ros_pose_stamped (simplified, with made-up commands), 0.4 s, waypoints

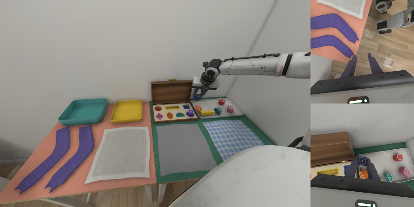R 488 -580 874, 35 -31 -88, -67 -74 0, 33. L 400 300 934, 0 0 -100, -100 0 0, 44. Base. Head -31 39. Camera 143 -44 1273, 66 -40 -64, -51 -86 0
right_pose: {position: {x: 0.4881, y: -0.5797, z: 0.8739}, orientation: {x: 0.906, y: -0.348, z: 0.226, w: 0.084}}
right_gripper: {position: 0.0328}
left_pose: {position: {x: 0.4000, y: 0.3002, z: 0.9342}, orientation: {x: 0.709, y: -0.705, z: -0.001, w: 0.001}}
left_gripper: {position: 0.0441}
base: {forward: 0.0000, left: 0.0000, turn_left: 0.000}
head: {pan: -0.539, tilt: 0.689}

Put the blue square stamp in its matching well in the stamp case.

right_pose: {position: {x: 0.4931, y: -0.5128, z: 0.8589}, orientation: {x: 0.945, y: -0.221, z: 0.236, w: 0.055}}
right_gripper: {position: 0.0000}
left_pose: {position: {x: 0.3996, y: 0.3003, z: 0.9349}, orientation: {x: 0.710, y: -0.704, z: -0.002, w: 0.000}}
base: {forward: 0.0000, left: -0.0001, turn_left: 0.000}
